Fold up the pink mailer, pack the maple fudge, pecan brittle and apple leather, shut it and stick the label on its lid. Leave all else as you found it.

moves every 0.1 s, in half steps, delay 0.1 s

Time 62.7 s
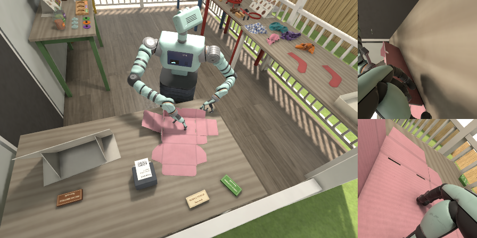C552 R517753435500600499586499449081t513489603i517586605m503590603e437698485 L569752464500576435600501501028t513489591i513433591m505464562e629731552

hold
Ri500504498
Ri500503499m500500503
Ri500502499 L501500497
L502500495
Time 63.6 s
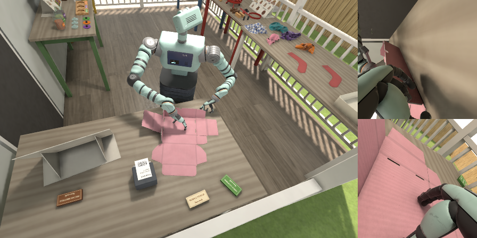C552 R517753435501600498586498449081t513489603i517590604m503589605e436698485 L570752464500576435600501501028t513489591i513432591m505464562e629731551

L507492443509500500500
L499488436521500501500
L489484438530500501500e508474391
L479480446534500501500e499470388
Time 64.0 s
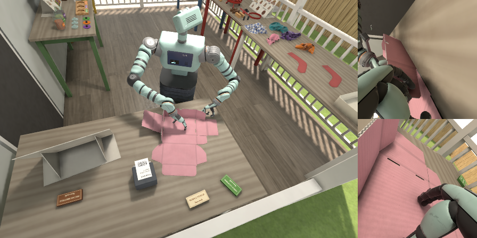C552 R517753435501600498586498449081t513489603i517590604m504589606e436698485 L569750451500585447600501501028t513489591i513432591m505464562e631727531

Rm500502501 L470478455536500500500
L459480463536500500500
L450482472536500500500
Rm500502500 L442486482536500500500
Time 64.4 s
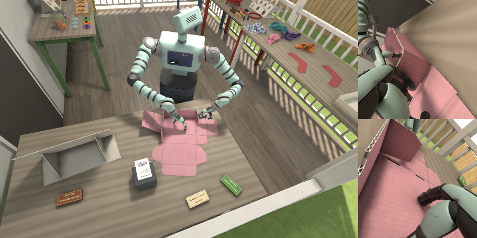C552 R517753435501600498586498449081t513489603i517590604m504589606e436698485 L562746444500595469600501502028t513489591i513433591m505464562e630721513

L436494497532500502500i499499500
L435504513526500503500
Rm500502501 L438510524521500501500e465510471
L451516532518500500500e473516487
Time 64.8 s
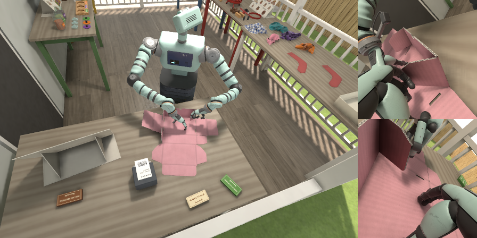C552 R517753435501600498586498449081t513489603i517590604m504589605e436698485 L546746447500600494600500502028t513489591i513432591m505464562e620718496

Rm499503501 L464522536516500501500
L474524538514500502500
L485522532510500502500
L506500499500500500500
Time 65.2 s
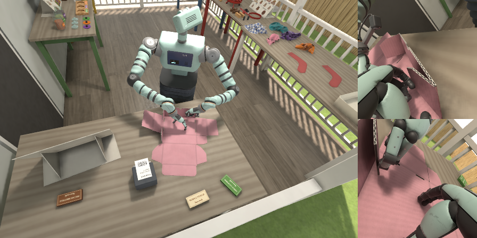C552 R517753435501600499586498449081t513489603i517590604m504590605e436698485 L540751455499600504600501502028t513489591i513432591m505464562e618721497

Rm499503502 L525478465488500499500
L542472454480500501500
L554476457478500500500i500501500
L562484462478498500500
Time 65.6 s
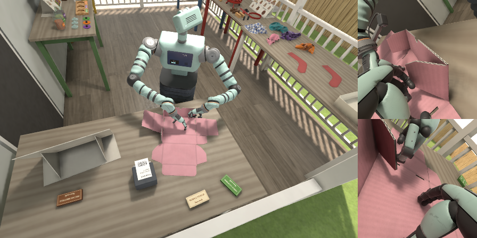C552 R517753435501600498586498449081t513490603i517590604m504590606e436698485 L548746446499600491600501502029t513489591i513432591m505464562e622717498

L564494463480494501500e524502530
L551506445491486505500e502508513
L532514426506478508500e480506483
L518516417513474512500
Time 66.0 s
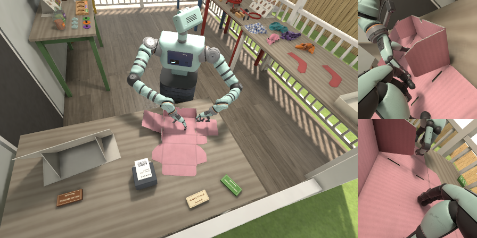C552 R517753435501600498586498449081t513490603i517590604m503589606e436698485 L559747434497599485599505512028t513489591i513433591m505464562e622718500

Rm500503500 L515516414514472511500
L513518410514472511500
L510520410512476510500
L505522417507484505500
